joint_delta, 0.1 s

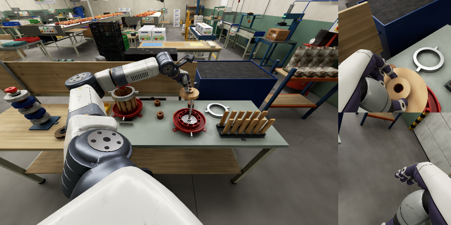R joints 112 67 -60 90 -96 106 -159, 491 -426 548, 0 0 -100, 100 0 0, 96, tips 15 -12 123, 21 106 124, 4 106 125, -13 107 122, -28 104 102. L joints 56 84 -48 108 70 -58 69, 563 429 299, 25 -40 -88, -84 -55 1, 25, tips 15 -18 124, 15 -71 125, 6 -45 63, -10 -42 56, -22 -42 51. Torso joints 731. Head 50 43. Camera 104 64 649, 48 56 -68, 76 -65 0

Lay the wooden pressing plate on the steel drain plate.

R501502501503502501502500 L502450499476454483523485t502479496i503520495m500500500r500500500l500500500 E499500
